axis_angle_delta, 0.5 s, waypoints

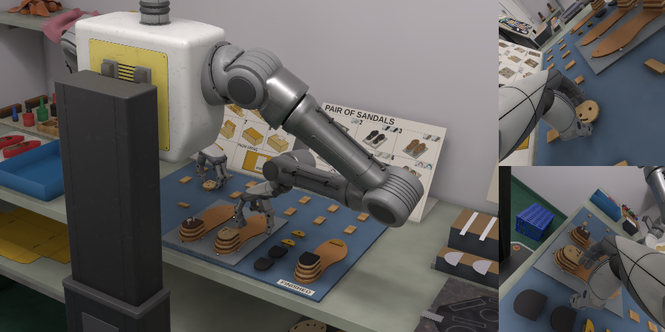R 293 -126 93, -1 0 -100, 1 100 0, 62, tips 12 11 134, 26 90 135, 6 90 135, -11 44 70. L 562 205 28, 0 0 -100, 0 100 0, 40, tips 14 -21 134, 25 -78 135, 7 -78 135, -11 -43 69. Base. Camera -1089 -947 989, 78 48 -41, 53 -85 3

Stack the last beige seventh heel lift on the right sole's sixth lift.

right position: 2.1 -5.8 -3.6; rotation: -0.16 -0.34 0.92 0.9; gripper: 6.2; thumb: 0.0 0.0 0.0; index: 0.0 -0.1 0.0; middle: 0.0 0.0 0.0; ring: 0.0 0.0 0.0
left position: -0.5 -0.2 1.0; rotation: -0.09 -0.98 0.15 0.3; gripper: 2.5; thumb: 0.2 -2.1 -0.5; index: -0.1 1.2 -0.2; middle: 0.0 1.2 -0.4; ring: 0.0 -0.1 -0.6
base: 0.0 0.0 0.0
